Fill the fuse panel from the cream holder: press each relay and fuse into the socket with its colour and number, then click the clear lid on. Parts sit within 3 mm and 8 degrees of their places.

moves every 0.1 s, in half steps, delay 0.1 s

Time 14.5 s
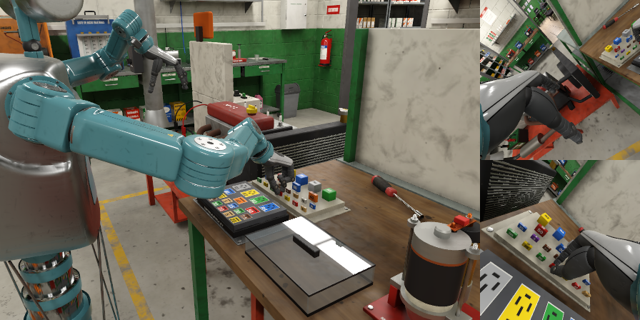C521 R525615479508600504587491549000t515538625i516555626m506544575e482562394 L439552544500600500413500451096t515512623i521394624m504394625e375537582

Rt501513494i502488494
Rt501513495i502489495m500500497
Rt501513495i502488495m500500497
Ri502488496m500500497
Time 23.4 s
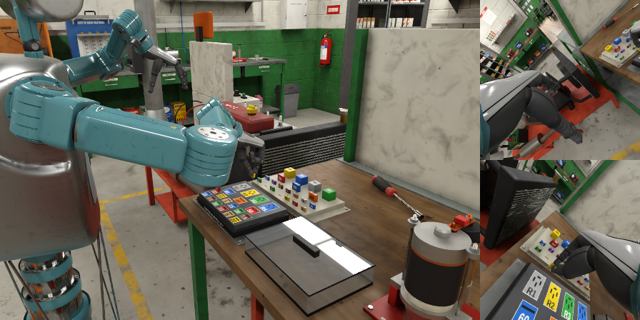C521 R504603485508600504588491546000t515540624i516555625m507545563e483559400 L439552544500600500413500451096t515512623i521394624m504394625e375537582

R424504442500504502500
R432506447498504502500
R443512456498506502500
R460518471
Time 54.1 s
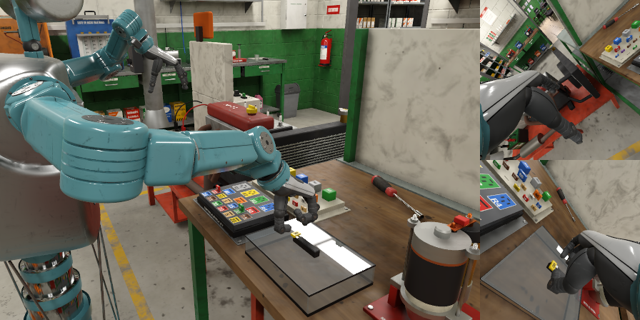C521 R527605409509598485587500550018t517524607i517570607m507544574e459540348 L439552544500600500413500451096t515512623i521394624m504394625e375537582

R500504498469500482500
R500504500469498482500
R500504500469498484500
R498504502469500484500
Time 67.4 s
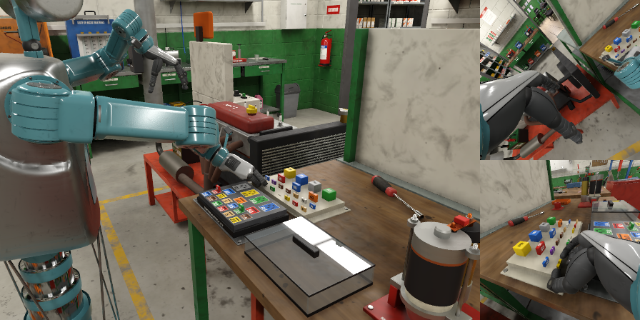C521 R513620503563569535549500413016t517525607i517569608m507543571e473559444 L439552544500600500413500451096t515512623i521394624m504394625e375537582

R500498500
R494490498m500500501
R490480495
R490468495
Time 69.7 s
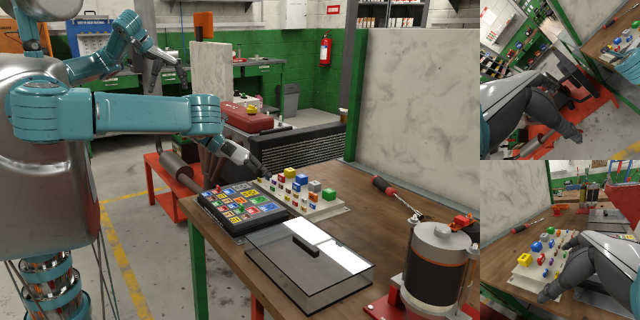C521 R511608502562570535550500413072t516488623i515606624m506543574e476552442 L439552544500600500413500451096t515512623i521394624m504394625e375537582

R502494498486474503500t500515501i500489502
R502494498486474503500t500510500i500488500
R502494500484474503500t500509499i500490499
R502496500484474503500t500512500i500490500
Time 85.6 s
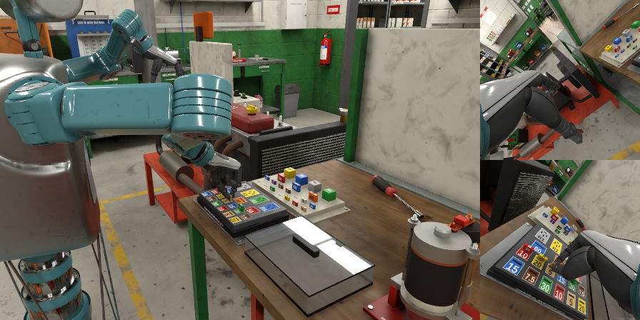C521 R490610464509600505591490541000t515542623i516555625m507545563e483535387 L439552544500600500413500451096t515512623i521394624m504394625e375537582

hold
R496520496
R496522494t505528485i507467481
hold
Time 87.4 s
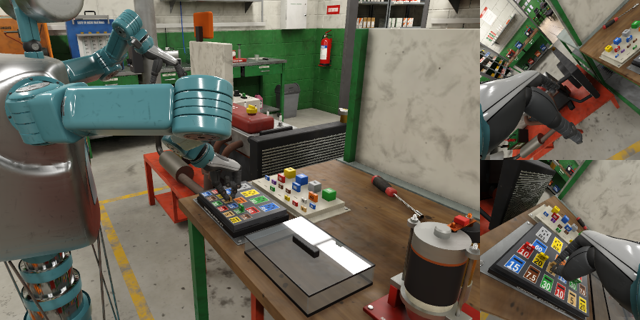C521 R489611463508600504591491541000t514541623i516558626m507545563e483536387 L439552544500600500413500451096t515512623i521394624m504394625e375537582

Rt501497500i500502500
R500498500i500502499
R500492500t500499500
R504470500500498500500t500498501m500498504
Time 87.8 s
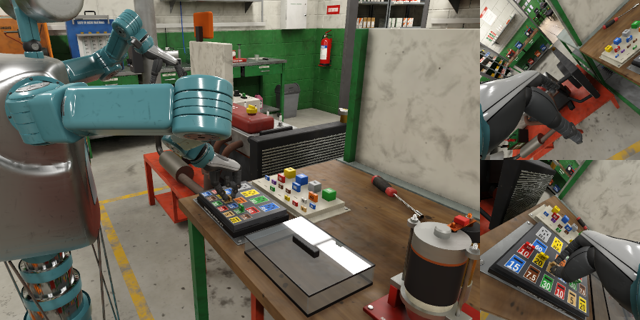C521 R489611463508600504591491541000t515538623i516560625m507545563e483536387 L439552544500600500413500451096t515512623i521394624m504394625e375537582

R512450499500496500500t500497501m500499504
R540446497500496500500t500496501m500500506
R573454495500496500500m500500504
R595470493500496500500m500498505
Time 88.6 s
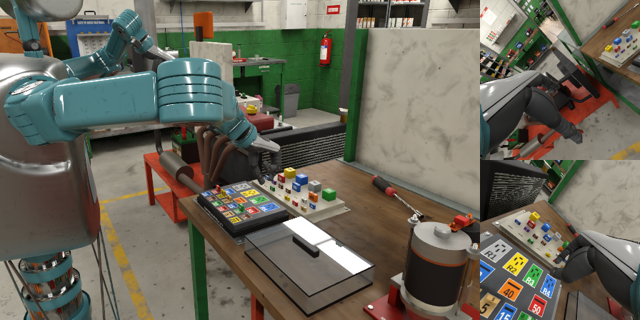C521 R517598461507600504588492546003t515534624i516561625m507542572e480528379 L439552544500600500413500451096t515512623i521394624m504394625e375537582

R603504494500496500500
R597520493
R587540494500498498500
R561558494
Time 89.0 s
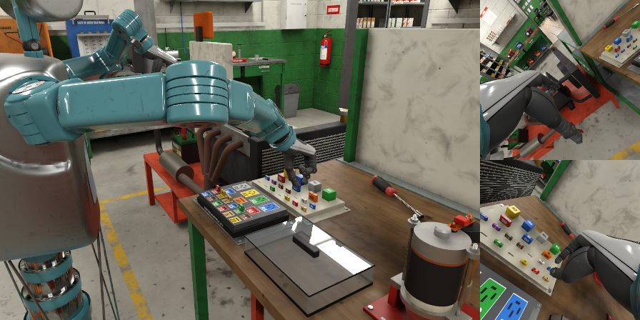C521 R539601460507600504587492548004t515534624i516561625m507543574e482530384 L439552544500600500413500451096t515512623i521394624m504394625e375537582

R532568496
R512558499e507524521
R502538500
R500518500
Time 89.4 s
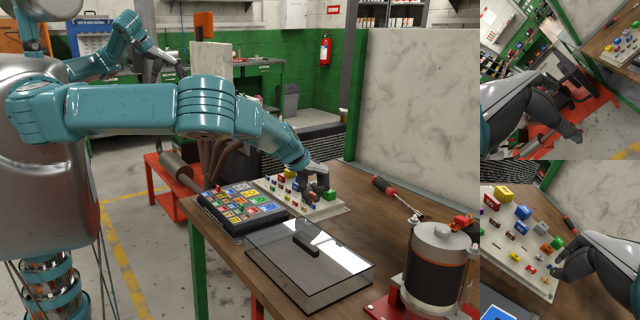C521 R545613459507600504587492549004t515534624i516561625m507543574e484536390 L439552544500600500413500451096t515512623i521394624m504394625e375537582

R498508500
hold
hold
Rt500501500
Rt501504500i500497500
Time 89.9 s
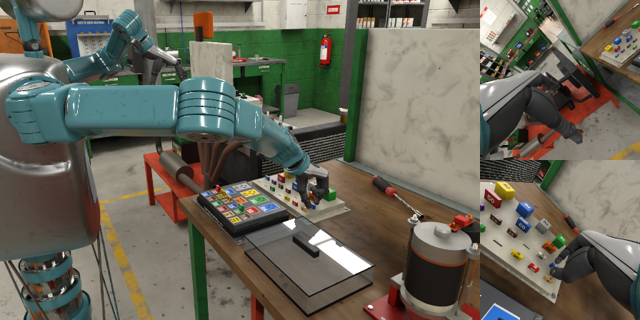C521 R545615459507600504587491549004t515534624i516561625m507543574e484537391 L439552544500600500413500451096t515512623i521394624m504394625e375537582

hold
Rt500504500
Rt500503500i500497500
Rt500503500
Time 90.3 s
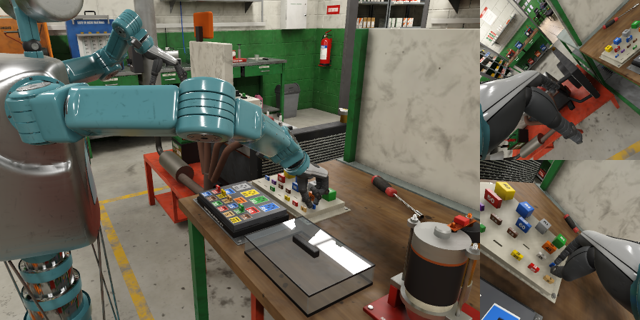C521 R545615459507600504587491549000t515538624i516558625m507543574e484537391 L439552544500600500413500451096t515512623i521394624m504394625e375537582

Rt500503500i500497500
Rt500501499i500499499
Rt501506498i501494498m500500498
Rt501511496i502490496m500500497
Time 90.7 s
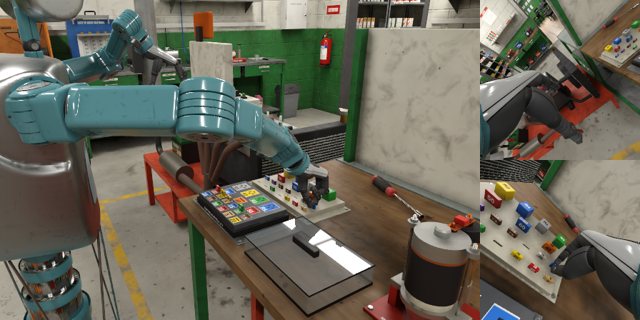C521 R545615459507600504587491549000t515539624i516557625m507543574e484537391 L439552544500600500413500451096t515512623i521394624m504394625e375537582

Rt501511496i502489496m500500497
Rt501511496m500500497
Rm500500497
R500494500m500500497
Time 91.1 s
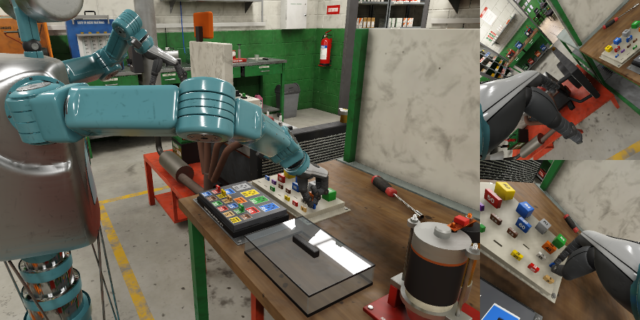C521 R545615459507600504587491549000t515540624i516556625m507543570e484537391 L439552544500600500413500451096t515512623i521394624m504394625e375537582

R500488500m500500497
R500482500
R500478500m500500497e499498492
R492466499e495498480
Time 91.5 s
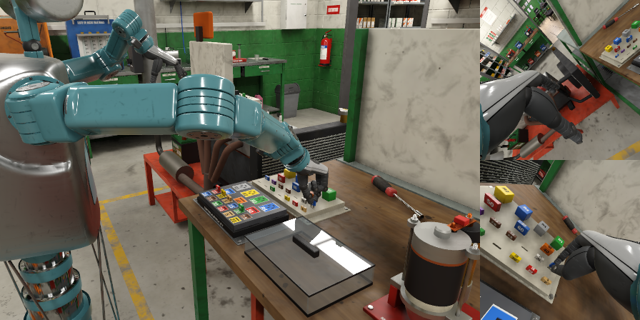C521 R545612459508600504587491549000t515540624i516556625m507544567e484536390 L439552544500600500413500451096t515512623i521394624m504394625e375537582

R478456498m500500497
R448462498500502500500
R420476496500504500500
R404490495500506500500m500501499
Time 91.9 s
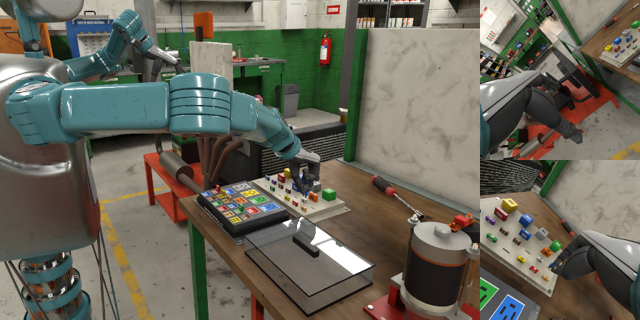C521 R537605459508600504587491548000t515540624i516556625m507544564e483534384 L439552544500600500413500451096t515512623i521394624m504394625e375537582

R402498495
R402500495500504502500
R402500495500504502500
R402502495500504502500e495500490
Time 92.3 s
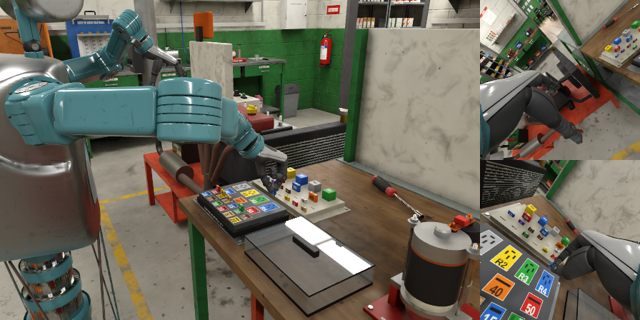C521 R519604458508600504589491545000t515540624i516556625m507545563e480534376 L439552544500600500413500451096t515512623i521394624m504394625e375537582

R404504495500504500500e498500498
R416508496500504500500
R434514495498504502500
R462520497
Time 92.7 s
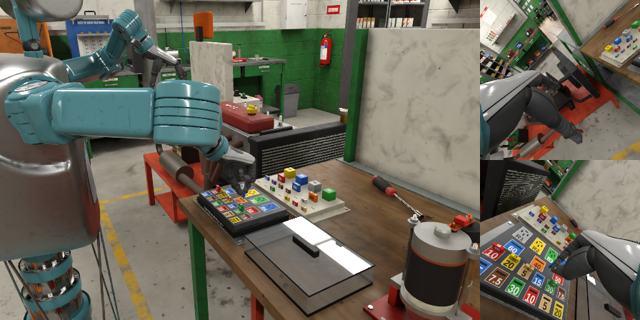C521 R497605457508600504590491542000t515540624i516556625m507545563e479535375 L439552544500600500413500451096t515512623i521394624m504394625e375537582

R486524501
R498522502
R502516500
R500512500
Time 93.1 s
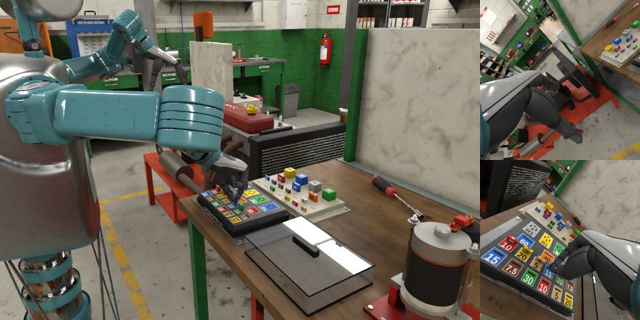C521 R494609457508600503591491541000t515540624i516556625m507545563e480537377 L439552544500600500413500451096t515512623i521394624m504394625e375537582

R500510500
hold
hold
R500506496
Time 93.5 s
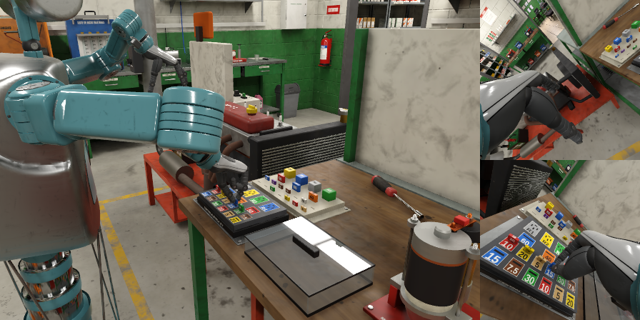C521 R494610457508600503591491541000t515541623i516556625m507545563e480538377 L439552544500600500413500451096t515512623i521394624m504394625e375537582

Rt503518493i503481492
R500510496t505529485i506471484m500500501
R500512498t505530484i506469483
R498514498i506469482m499500500
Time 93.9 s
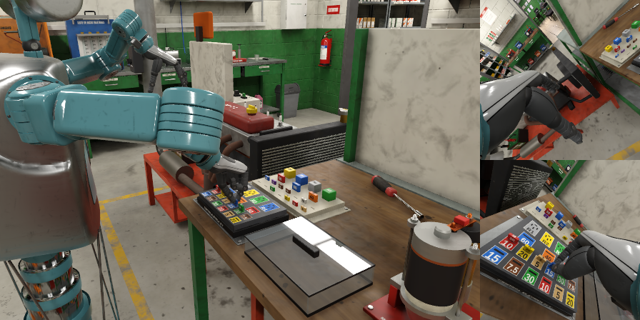C521 R494610457508600504591491542000t515542623i516556625m507545564e480538377 L439552544500600500413500451096t515512623i521394624m504394625e375537582

R498516496
R498518494
R498520494
hold
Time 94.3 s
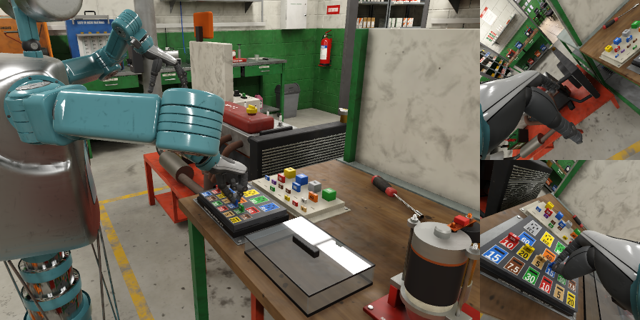C521 R493610456509600504590490541000t515543623i517556625m506545563e480539376 L439552544500600500413500451096t515512623i521394624m504394625e375537582

R498520494
R498522494
hold
R498522494
hold
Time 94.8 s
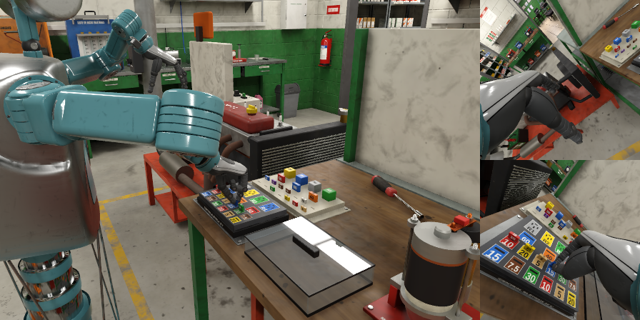C521 R493611456509600504590490541000t515543622i517556625m506545563e480539376 L438552544500600500413500451096t515512623i521394624m504394625e375537582

hold
R498510498t502515494i503483493
R500502500t500499500i500499500
R500500500i499500500
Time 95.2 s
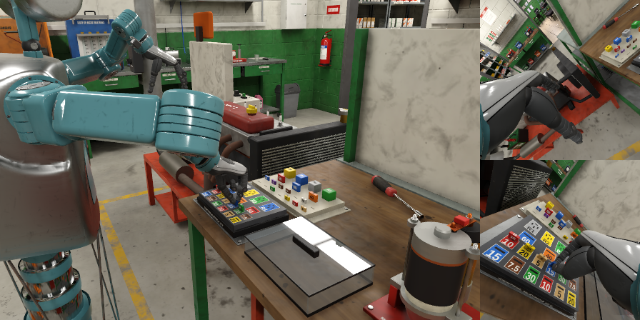C521 R493611456509600504591491541000t515543622i517557625m506545563e480539376 L439552544500600500413500451096t515512623i521394624m504394625e375537582

Rt500499500i499501500
R500502500t500499500i500502500
R502500500i500501499
R502498500i500501499
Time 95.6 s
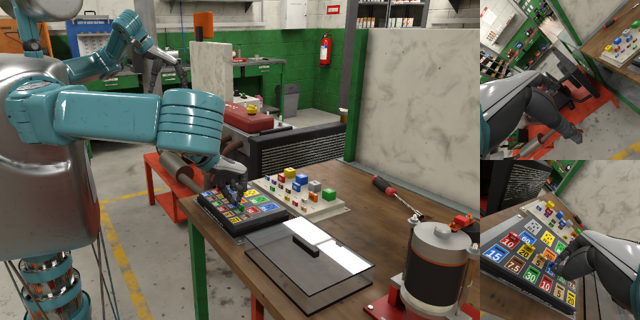C521 R493610456508600503591492541000t515540623i516559625m506545563e480539377 L439552544500600500413500451096t515512623i521394624m504394625e375537582

R502490500500498500500
R504468502500496500500
R511446509500496500500t500500499i500499500
R536442527500496500500t500497500m500500502e501464508
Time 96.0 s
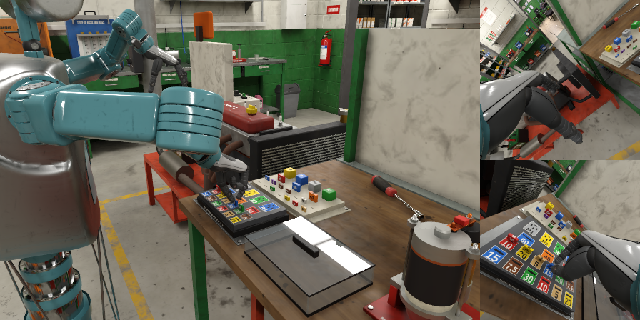C521 R493609456508600503590492542000t515540623i516560624m506545563e480537375 L439552544500600500413500451096t515512623i521394624m504394625e375537582

R565450545500496500500t500495501i499500501m500497504e510464533
R582470558500496500500t500495502i499501501m500499507e515474545
R588490563500496500500t500496501e518490557
R590498561502496498500m500500504e517498563
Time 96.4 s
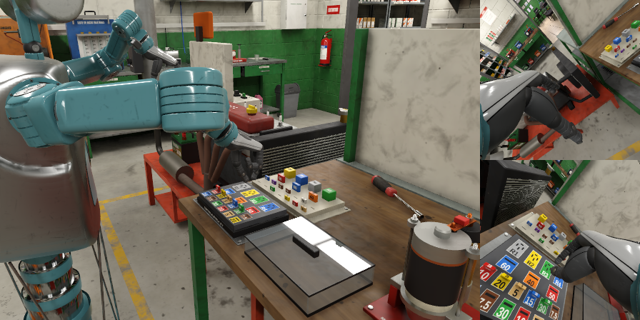C521 R506597465507600503589492545001t515536624i516560625m506542567e481531381 L439553544500600500413500451096t515512623i521394624m504394625e375537582

R590508561500496498500m500500502e515504563
R586524558500496498500m500500502
R572548551500496500500m500500502
R550568534m500500502
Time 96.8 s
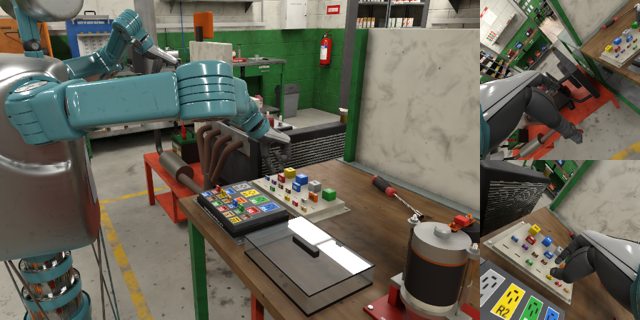C521 R523598477507600504588492548003t515534624i516560626m506543571e485531396 L439552544500600500413500451096t515512623i521394624m504394625e375537582

R527576516m500501502
R510564505
R502540500
R498520500
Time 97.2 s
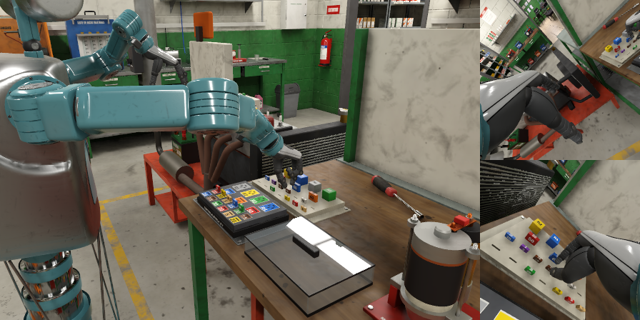C521 R532613483507600504587492549003t515534624i516560625m506543574e486539404 L439552544500600500413500451096t515512623i521394624m504394625e375537582

hold
hold
hold
Rt500503500i500495500
hold
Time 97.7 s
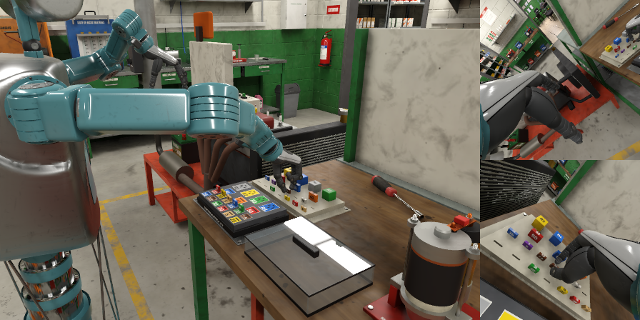C521 R532615483507600504587492549003t515534624i516560625m506544574e486541405 L439552544500600500413500451096t515512623i521394624m504394625e375537582

Rt501503501i501494500
Rt500503501i501494500
Rt500504500
Rt500503499i500496499
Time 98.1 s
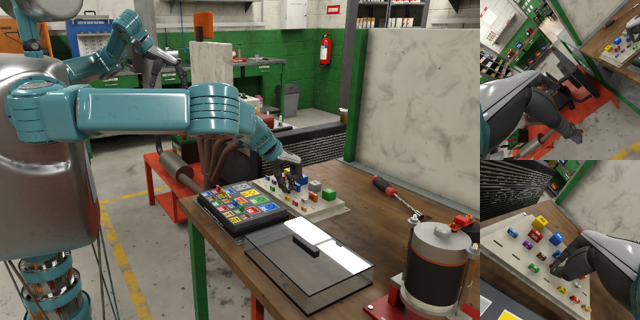C521 R532615483507600504587492549000t515536625i516555626m506544574e486541405 L439552544500600500413500451096t515512623i521394624m504394625e375537582

Rt501507497i501492497m500500498
Rt501512495i502487494m500500497
Rt501513495m500500497
Rt501514496i502487495m500500497
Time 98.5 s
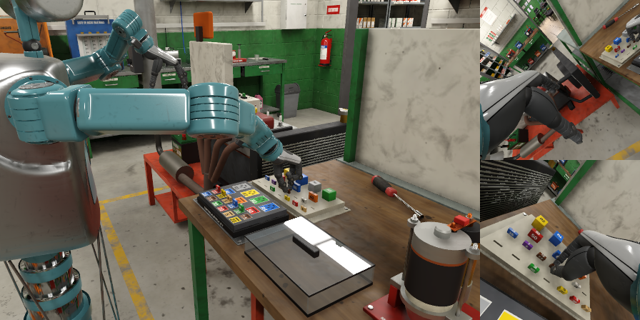C521 R532615483507600504587492549000t515537624i516553626m506544573e486541405 L439552544500600500413500451096t515512623i521394624m504394625e375537582

R500496500m500500497
R500490500t502513496m500500497
R500484500m500500497
R500480500
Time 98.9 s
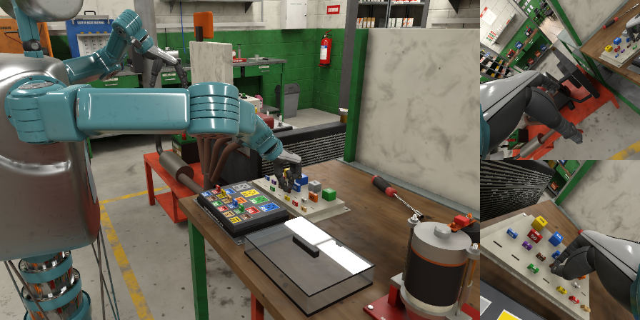C521 R532614483507600504587492549000t515538624i516553626m506544569e486540404 L439552544500600500413500451096t515512623i521394624m504394625e375537582

R498472496m500500497
R491460489
R476458470500502500500m500500497
R460470445500504500500
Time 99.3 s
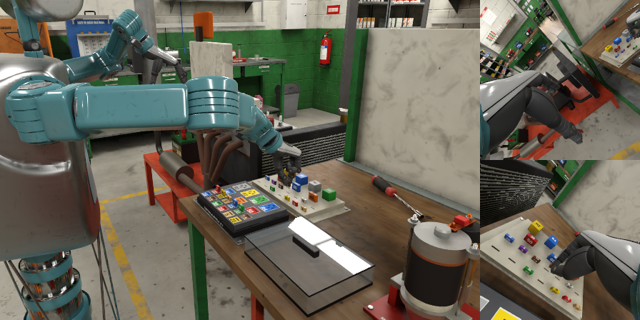C521 R531608482507600504587492549000t515538624i516553626m506544565e486537402 L439552544500600500413500451096t515512623i521394624m504394625e375537582

R447484428500504500500
R444494422500504500500m500501499e482490418
R442500421500504502500e478492422
R442502421500506502500
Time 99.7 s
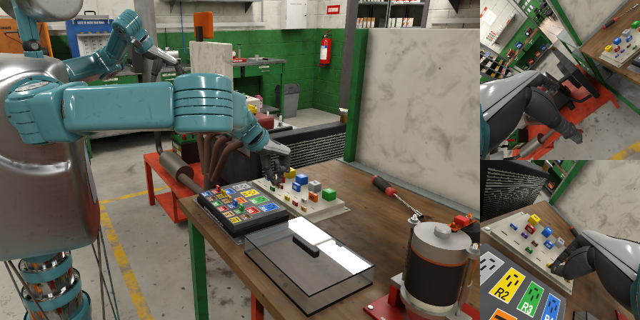C521 R521603468508600504588491546000t515538624i516553626m506544564e483534386 L439552544500600500413500451096t515512623i521394624m504394625e375537582

R442502421
R442502421500504500500
R449506430500504502500
R458512443498504502500
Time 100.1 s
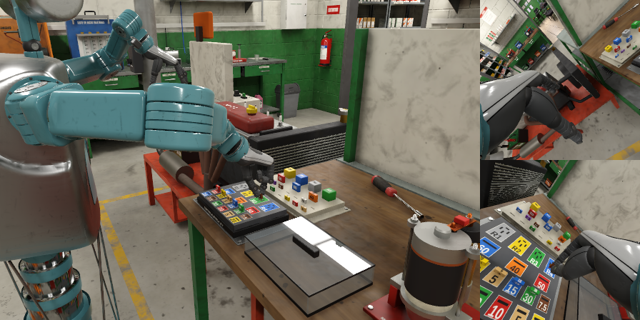C521 R510604453508600504589491544000t515538624i516553626m506545563e476535368 L439552544500600500413500451096t515512623i521394624m504394625e375537582

R471518462
R487522483
R496522496
R500518500
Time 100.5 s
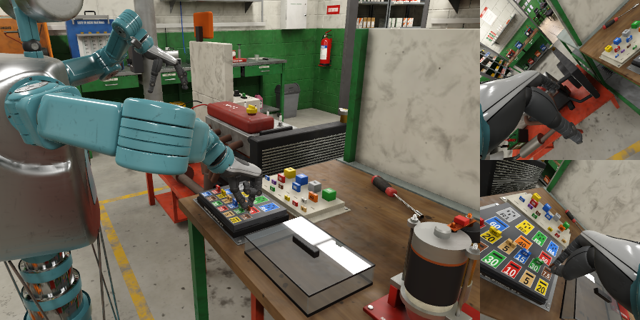C521 R502606442508600504590491542000t515538624i516553626m506545563e471538360 L439552544500600500413500451096t515512623i521394624m504394625e375537582

R502514502
R500510500
R500510500
hold
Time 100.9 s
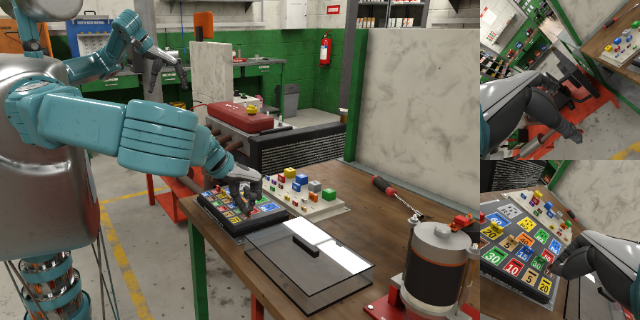C521 R502609442508600503590491542000t515538624i516553626m506545563e471539361 L439552544500600500413500451096t515512623i521394624m504394625e375537582

hold
hold
Rt503521491i504478490m500500501
Rt505531484i507467482
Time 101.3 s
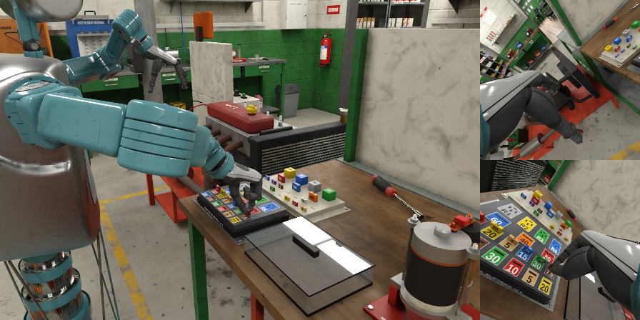C521 R502610443508600504590491542000t515539624i516553626m506545563e471539361 L439552544500600500413500451096t515512623i521394624m504394625e375537582

R500510498t506533483i508466480
R498514496i507465479m500500499
R498516496
R498518496
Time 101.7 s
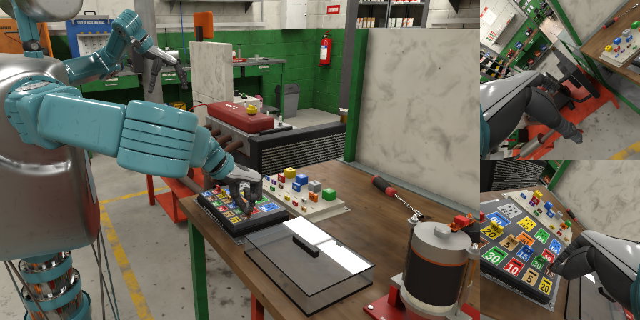C521 R502610442509600504590491542000t515540623i516554626m506545563e471540361 L439552544500600500413500451096t515512623i521394624m504394625e375537582

R496518494
R496520494
hold
R496522494
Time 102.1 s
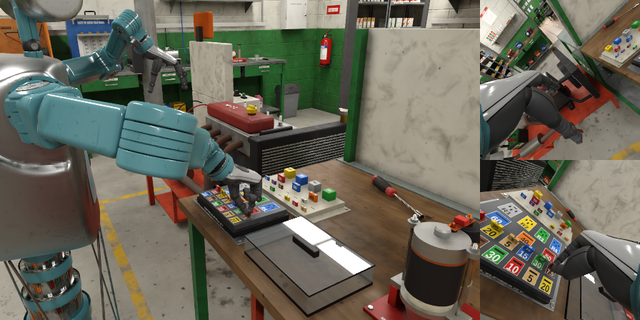C521 R502610442509600504590490542000t515541623i517554626m506545563e471540361 L439552544500600500413500451096t515512623i521394624m504394625e375537582

hold
R496524494
hold
hold
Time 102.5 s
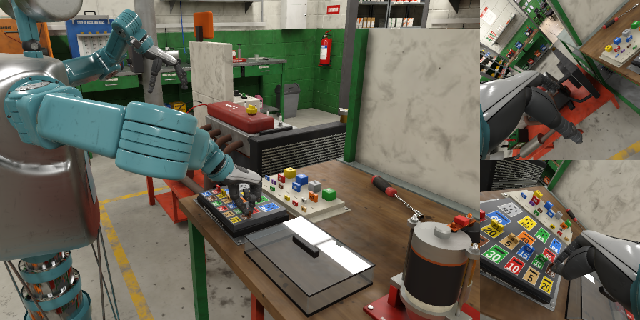C521 R502611442509599504590490542000t515541623i517554626m506545563e471540361 L438552544500600500413500451096t515512623i521394624m504394625e375537582

R498512496t503524489i505472486
R500502498t501509497i502490496
R500502500t500499500i500501500
R500502500t500499500
